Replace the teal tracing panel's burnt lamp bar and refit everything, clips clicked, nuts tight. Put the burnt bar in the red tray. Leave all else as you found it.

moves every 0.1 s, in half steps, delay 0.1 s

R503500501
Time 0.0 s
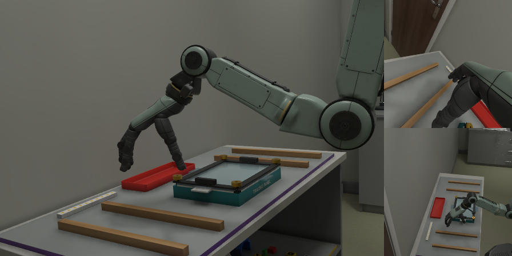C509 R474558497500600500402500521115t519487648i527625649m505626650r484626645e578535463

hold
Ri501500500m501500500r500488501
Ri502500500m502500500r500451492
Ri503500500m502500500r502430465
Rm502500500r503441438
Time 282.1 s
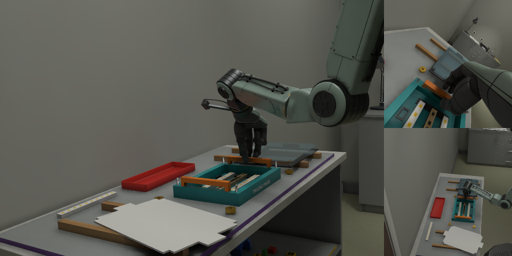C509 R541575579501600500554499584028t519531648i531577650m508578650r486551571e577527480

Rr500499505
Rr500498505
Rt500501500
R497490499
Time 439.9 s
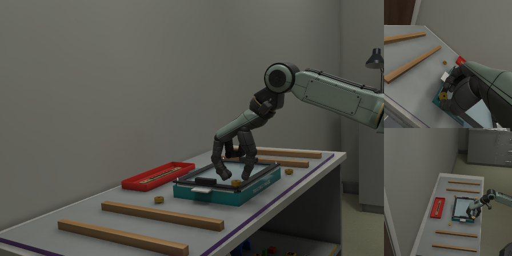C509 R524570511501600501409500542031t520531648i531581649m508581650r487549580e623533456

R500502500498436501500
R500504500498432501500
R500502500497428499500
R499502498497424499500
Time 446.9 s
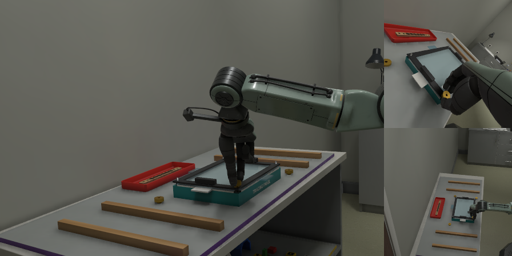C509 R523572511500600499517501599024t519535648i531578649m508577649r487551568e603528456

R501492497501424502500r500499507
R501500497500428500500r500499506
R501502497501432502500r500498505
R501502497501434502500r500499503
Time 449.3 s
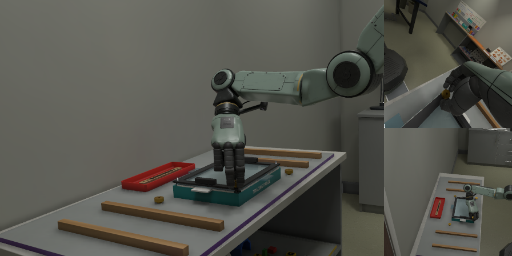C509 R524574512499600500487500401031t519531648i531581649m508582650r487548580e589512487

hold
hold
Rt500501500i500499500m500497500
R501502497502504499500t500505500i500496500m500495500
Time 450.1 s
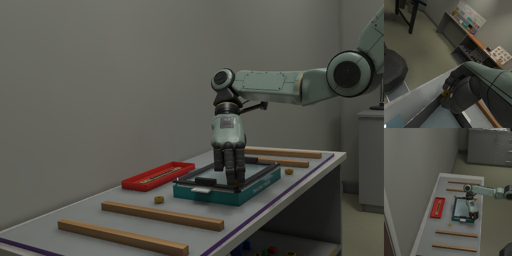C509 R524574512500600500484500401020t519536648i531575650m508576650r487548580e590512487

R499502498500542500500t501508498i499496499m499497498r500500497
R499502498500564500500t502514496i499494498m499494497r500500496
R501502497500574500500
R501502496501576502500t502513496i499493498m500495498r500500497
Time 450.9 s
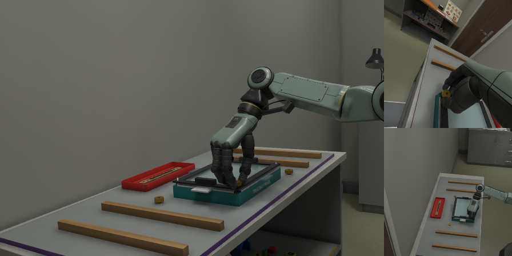C509 R524575512501600500413500452016t518539648i531573649m508573649r487548573e611528472

R499502496501572502500
R496502495503568501500t504516495i498493498r500501497
R496502495502564499500
R497502497502562499500
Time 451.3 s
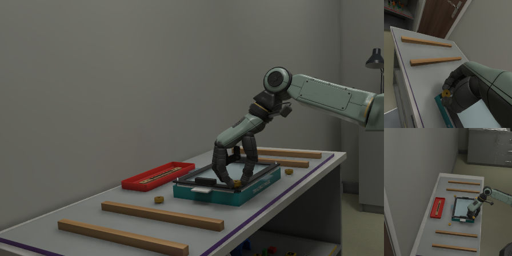C509 R524574511500600499400500504015t518539648i531573649m508573649r487550570e620532461

R497502497503562501500r500502499
R496500495502560499500
R495502497502558499500
R495502497502558499500
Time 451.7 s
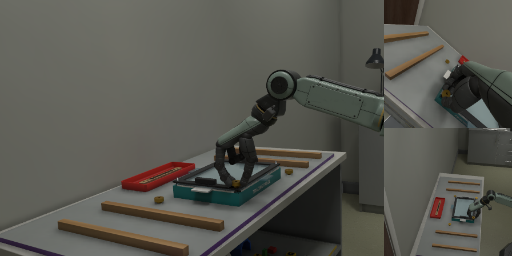C509 R524574511500600499413501550015t518539648i531573650m508573649r487552568e624534455

R495500497502560499500
R495502497501562497500
R495502497501564497500
R495502497501566497500
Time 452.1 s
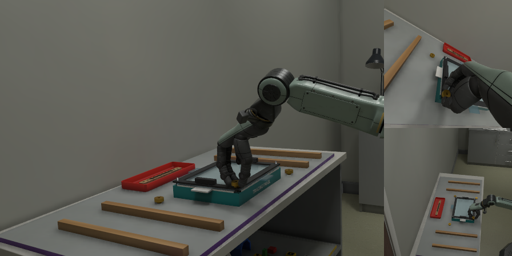C509 R524575511499600499444500583015t518539648i531573649m508573649r487552568e622533453

R495500497501568497500
R496502499501574497500
R494502500501576497500t505516495
R494500500499576498500
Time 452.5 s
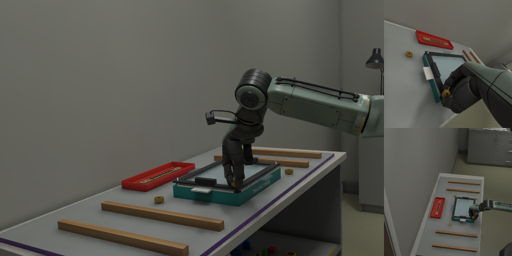C509 R524575511499600500494500600015t518539648i531573649m508573649r487552568e611531454

R496500499499576498500
R496500501499574496500
R496500501499550496500
R496500501501520497500
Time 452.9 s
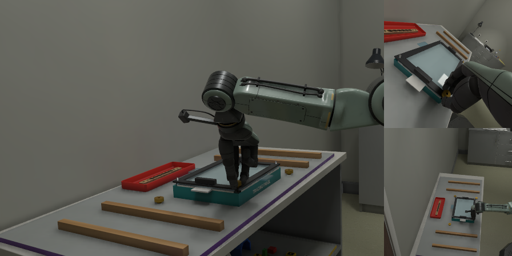C509 R524575511499600500549501587015t518539648i531573649m508573649r487552568e595524458

hold
R498500501499500498500
hold
R499502498500500500500t506516495i499492497
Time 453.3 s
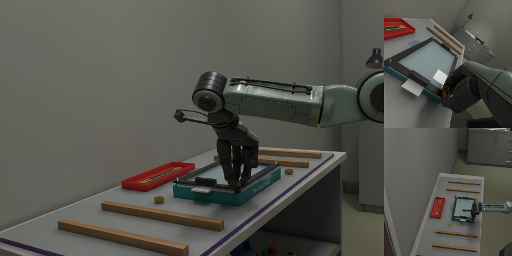C509 R524575511500600500557500582015t518539648i531573649m508573649r487552568e592523458

hold
hold
R498502501
R499502498500500500500
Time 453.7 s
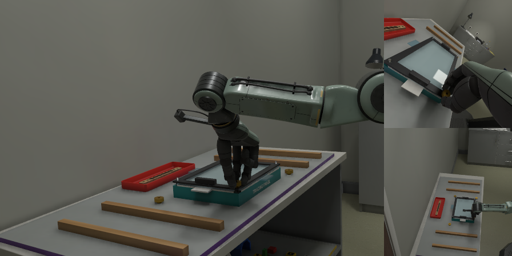C509 R524575511499600501557500582015t519539648i531573649m508573649r487552568e592523458

hold
hold
hold
hold
R496500501499498498500t502509498i499495499m500497499
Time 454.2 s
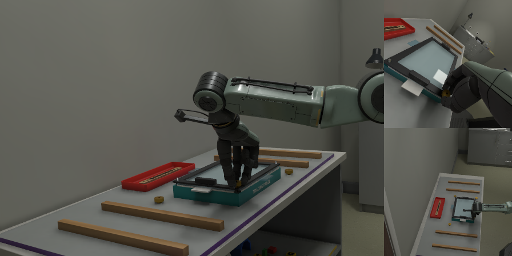C509 R524575511499600501557500582015t520539648i531573649m508573649r487552568e593523458

Rt500501500i500499500m500499500
R496500501499496498500t500499500i500501500m500501500
R496500501500490500500
R496498501500480500500t501500500i500501500m500501500
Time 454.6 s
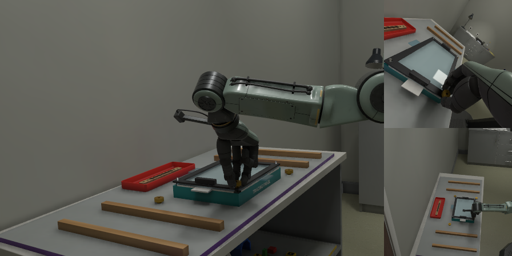C509 R524574511500600500556500583018t519537648i532574650m508574650r487552568e592523458

R499496498500466500500t501500500i500502500m500501500
R499492496500444500500t501496499i500505500m500504499
R501490496500426500500t500495500i500505500m500506499r500498505
R501488497501422502500i500504500r500497508
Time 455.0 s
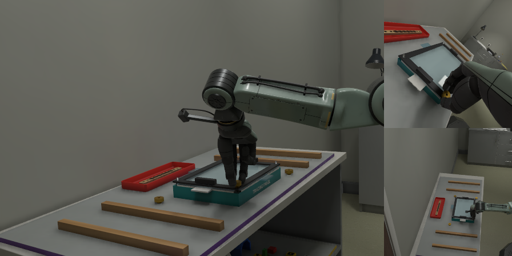C509 R523573511500600500532500595022t520536648i531576649m508577650r487552568e599526456

R503488497501422502500m501503501r500497508
R501494497501424502500i499502501r500499506
R501500497501428502500r500499504
R501502497501432502500m500499500r500500503
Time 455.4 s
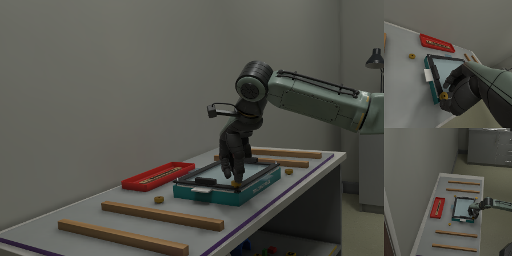C509 R523570511501600500473500596031t519531648i531581650m508582650r487549577e615532454

R501502497501434502500
R501502497500436500500
R501502497498438501500
R501504497498440501500
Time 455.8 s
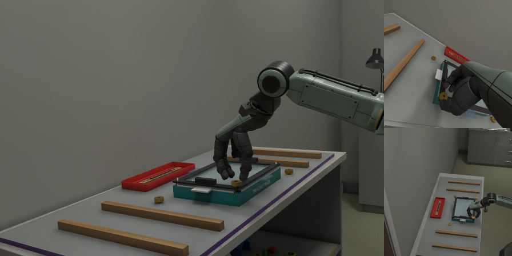C509 R524570511501600500430500571031t519531648i530582650m508581650r487549580e622534454

R499504498499440503500
R500502500499438503500
R502502499500438500500
R500502500500436500500
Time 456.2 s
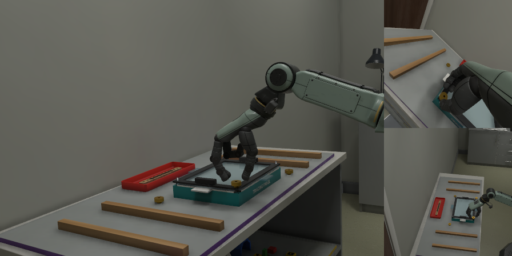C509 R524570511500600500405500531031t519531648i530582650m508581650r487549580e623533457

R499502498498432501500
R500502500497428499500
R500502500499424498500
R500502500497422499500
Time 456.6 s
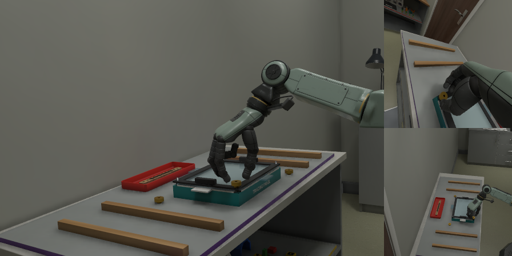C509 R524571511500600501402500480031t519531648i530582650m508581650r487549580e616531465

R499502498497420499500
R499504498499420498500
R501510497499418498500
R502516499499418498500
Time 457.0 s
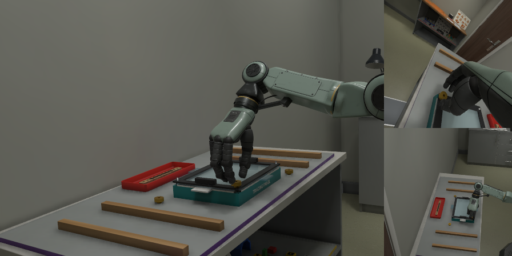C509 R524571512499600501431500428031t519531648i530582650m508581650r487549580e604524477

R500516500499418498500
R499512498499432496500
R499506496499464496500
R501502496499490498500
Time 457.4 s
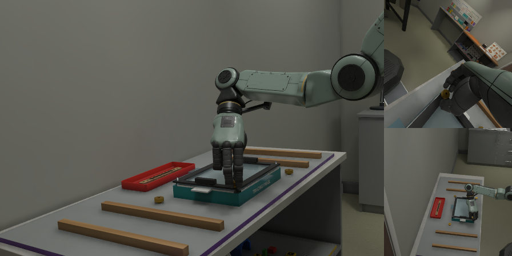C509 R524574512499600500483500401031t519531648i530582650m508581650r487549580e590513486

hold
hold
hold
R499502498500502500500i500497499m500499500
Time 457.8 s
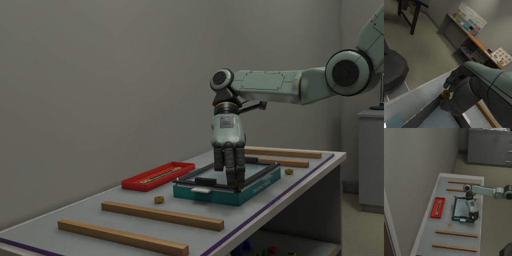C509 R524574512500600500487500401031t519531648i530582650m508581650r487549580e589512487

R499502498500504500500t500504500i500494499m500496500
R501502497500504500500i500494500m500495500
R501502497502506499500t500504500m500495500
R499502498502510499500t500504500i500496500m500495500
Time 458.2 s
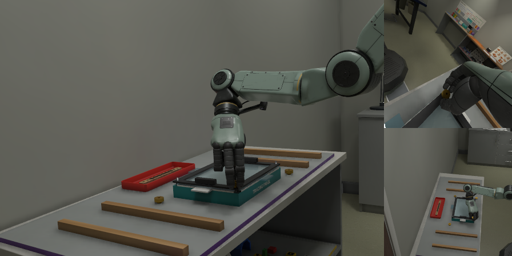C509 R524574512500600499485499401024t519534648i530577650m508578650r487549580e589512487

R499502498500520500500i500499500m500496500
R499502498500544500500t500504500m499500500
R501502497500564500500t500505499i500496499m500497499r500500499
R503502497501574502500t501511497i499493498m500494497r500500496
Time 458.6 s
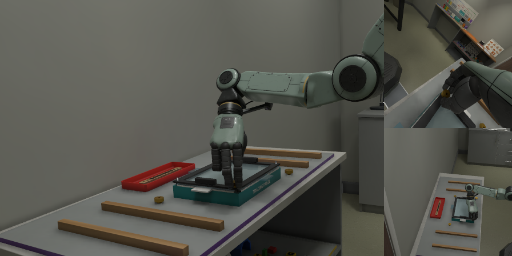C509 R524574512501600500467500406020t519536649i531575650m508575650r487549580e594516485

R501502496501576502500t502516495i498490497m500491496
R499502496500578500500i498491497r500500496
R499502496500578500500t503516495i499491497m499491497r500500497
R499500496503576501500r500500497
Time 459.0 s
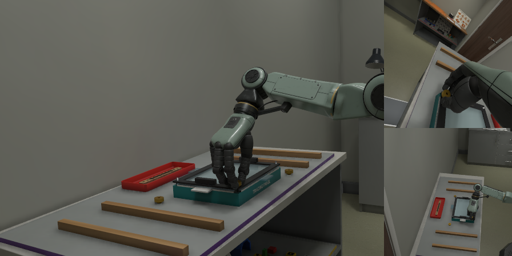C509 R524575512501600499421500439016t518538648i531573650m508573649r487549575e607526475

R499500496503576501500r500500497
R499500496501572502500r500501497
R499500496501568502500
R499500496502566499500t504516495r500501497
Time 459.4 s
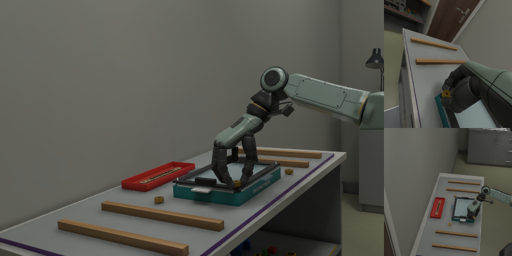C509 R524575511500600499400500492015t518538648i531572650m508572649r487549572e618532463

R497500497502562499500
R497500497503560501500
R496500495503560501500r500501498
R496500495502560499500
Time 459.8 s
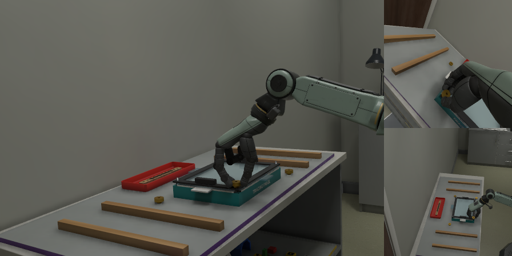C509 R524575511500600499408500539015t519538648i531572650m508572649r487550569e624534456

R497500497502560499500
R497500497502560499500
R495500497502562499500
R495500497501564497500
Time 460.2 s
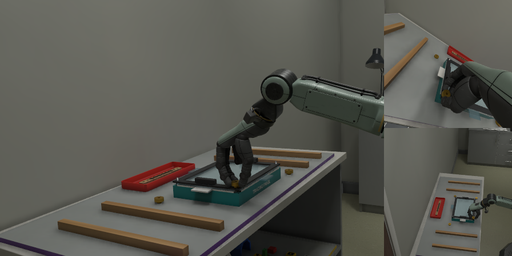C509 R524575511500600500435500576015t519538648i531572650m508572649r487551567e623534453

R495500497499566498500
R495500497500570500500
R495500497502574499500
R496500499501576497500
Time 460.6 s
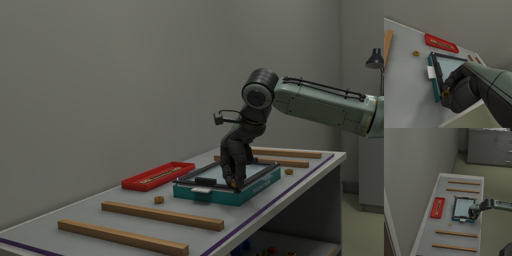C509 R524575511499600499480500598015t519538648i531572649m508572649r487551567e615532454

R496500499499576498500
R494500500499576498500
R496500499499576498500
R496500499499552498500
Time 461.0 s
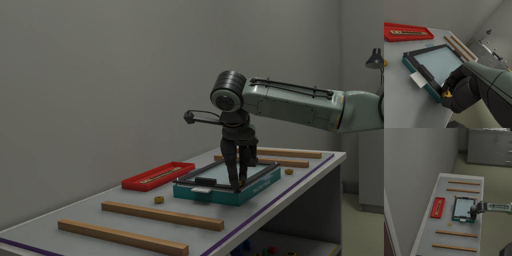C509 R524575511499600500537500593015t519538648i531572649m507572649r487551567e599526456

hold
hold
R499502498500500500500
R499502498t505517495i498491498r500501500
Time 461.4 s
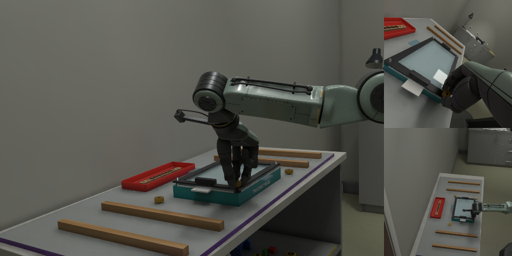C509 R524575511499600500557500582015t518538648i531572649m507572649r487551567e592523458

hold
hold
R499502498
hold
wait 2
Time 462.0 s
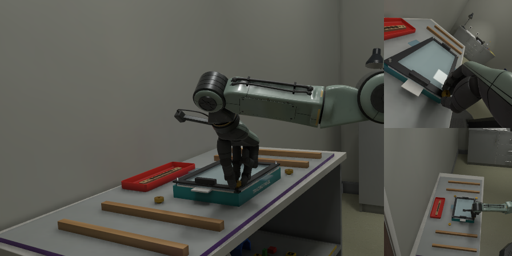C509 R524575511499600500557500582015t519538648i531572650m507572649r487552567e593523458

hold
R497502499t503509497i498495498m500496498
R496500501499498498500t500501500i500499500m500499500
R496500501499496498500t500499500i500501500m500501500
R496500499500492500500
R497498499500480500500t501500500i500501500m500501500
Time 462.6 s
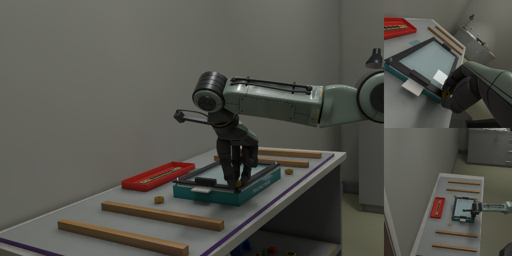C509 R524575511500600500555500584018t519536648i531573650m507574650r487552567e592523459

R497496499500466500500t501499500i500501500m500501500
R499492498501446502500t500496500i500504500m500504500
R501490496501428502500t500493500i500508500m500507499r500498505
R501488496500420500500t500495500m501507499r500497508
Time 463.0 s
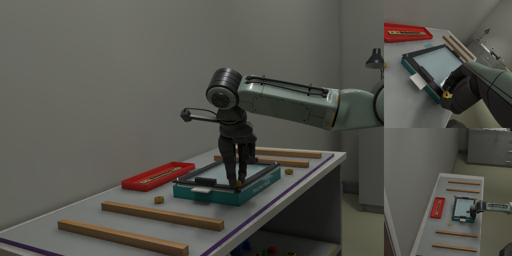C509 R523573511500600499525500597023t519534648i531576650m507577650r487552567e599526456

R501488497500422500500t500498500m501503500r500498509
R501492497501424502500r500499507
R501500497501428502500
R501502497501432502500i499500500r500500503
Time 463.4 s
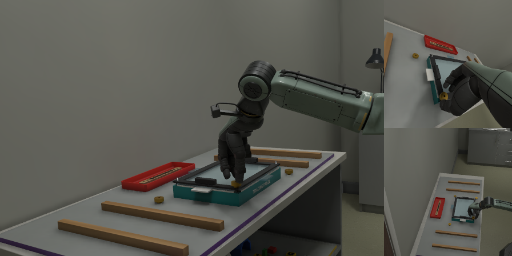C509 R523570511501600500467501594032t519530648i531582650m508582650r487549578e614532454

R501502497501434502500
R501502497501436502500r500500501
R502502499499438503500
R502502499498440501500
